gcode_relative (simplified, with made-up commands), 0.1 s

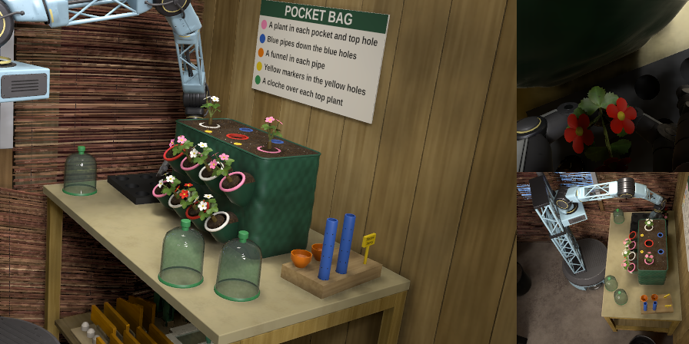R 717 -209 70, -26 -22 -94, -66 75 0, 7, tips 0 -18 157, 30 107 170, 0 13 160, -30 108 169. Camera -953 -1412 682, 84 47 -27, 52 -85 11

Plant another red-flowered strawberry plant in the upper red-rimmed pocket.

G91 G1 X-1.6 Y1.3 Z10.7 A0.0 B0.0 C0.0 S0.0
M100 (index) 0.0 -1.6 1.3
M100 (ring) 0.0 -2.6 1.4
